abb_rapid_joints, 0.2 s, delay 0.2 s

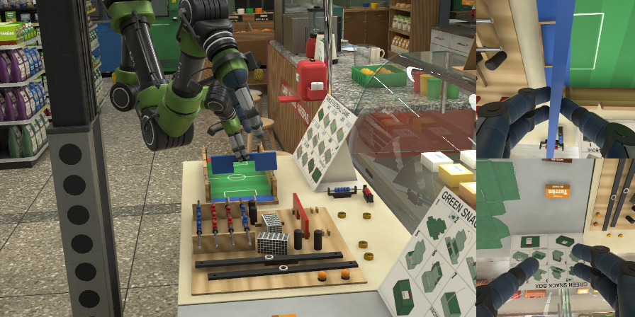R joints 64 27 121 0 -104 -150, 344 -664 1279, 35 2 -94, -6 100 0, 36, tips 0 -27 145, 12 26 147, -12 26 147. L joints -32 -17 116 -42 -98 -66, 387 131 969, 30 -8 -95, 14 99 -4, 4, tips 0 11 144, 12 -10 146, -12 -11 146. Torso joints 797. Base. Camera 234 -1723 1559, 7 95 -31, 100 -8 -4
T_ROB_R: MoveAbsJ [64.3,26.8,120.8,0.3,-103.5,-150.1], vmax, fine, tool0;
T_ROB_R: g_MoveTo 35.6;
T_ROB_R: Set_thumb [0.0,-26.7,145.3];
T_ROB_R: Set_index [11.5,26.0,146.6];
T_ROB_R: Set_middle [-11.5,26.0,146.6];
T_ROB_L: MoveAbsJ [-31.6,-17.1,116.0,-41.5,-98.4,-65.8], vmax, fine, tool0;
T_ROB_L: g_MoveTo 4.3;
T_ROB_L: Set_thumb [0.0,10.8,144.3];
T_ROB_L: Set_index [11.5,-10.5,146.1];
T_ROB_L: Set_middle [-11.5,-10.6,146.3];
Set_torso [796.5];
Set_base [0.0,0.0,0.0];

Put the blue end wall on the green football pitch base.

T_ROB_R: g_MoveTo 35.4;
T_ROB_R: Set_thumb [0.0,-27.0,145.3];
T_ROB_R: Set_index [11.5,26.0,147.1];
T_ROB_R: Set_middle [-11.5,26.0,147.1];
T_ROB_L: MoveAbsJ [-31.4,-18.7,113.8,-41.2,-100.1,-58.3], vmax, fine, tool0;
T_ROB_L: g_MoveTo 0.0;
T_ROB_L: Set_thumb [0.0,-3.9,137.3];
T_ROB_L: Set_index [11.5,3.5,140.1];
T_ROB_L: Set_middle [-11.5,2.8,140.5];
